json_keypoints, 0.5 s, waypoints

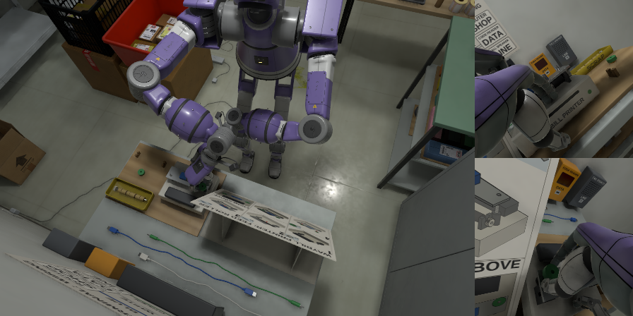R 548 -110 110, 1 0 -100, 67 -74 0, 12, tips 17 28 124, 15 67 125, 7 45 63, -10 43 56. L 447 -152 52, 45 -26 -85, -73 43 -53, 60, tips 15 -10 124, 24 -84 125, 7 -85 125, -10 -40 66. Base. Camera 887 151 1086, -43 -15 -89, -22 97 -6
{"right": {"points": [547.7, -110.4, 230.2, 537.6, -97.7, 110.2, 559.2, -121.8, 110.2], "thumb": [16.6, 28.4, 123.9], "index": [15.4, 67.0, 125.3], "middle": [6.5, 44.6, 62.5], "ring": [-10.4, 43.2, 55.8]}, "left": {"points": [392.6, -120.1, 154.1, 417.9, -134.6, 31.0, 476.4, -169.2, 73.1], "thumb": [15.0, -9.6, 124.0], "index": [24.2, -84.4, 125.0], "middle": [6.6, -84.6, 125.4], "ring": [-9.8, -40.2, 65.8]}, "base": [0.0, 0.0, 0.000]}

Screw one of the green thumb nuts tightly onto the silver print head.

{"right": {"points": [547.5, -111.8, 229.6, 529.4, -112.8, 109.6, 565.3, -108.7, 109.6], "thumb": [16.1, 25.8, 123.9], "index": [15.5, 68.2, 125.3], "ring": [-10.4, 43.3, 55.7]}, "left": {"points": [392.8, -120.8, 153.3, 418.0, -135.2, 30.3, 476.3, -169.6, 71.9], "thumb": [15.0, -9.7, 124.0], "index": [23.7, -84.5, 125.0], "middle": [6.9, -83.5, 125.5], "ring": [-9.8, -40.3, 65.7]}}
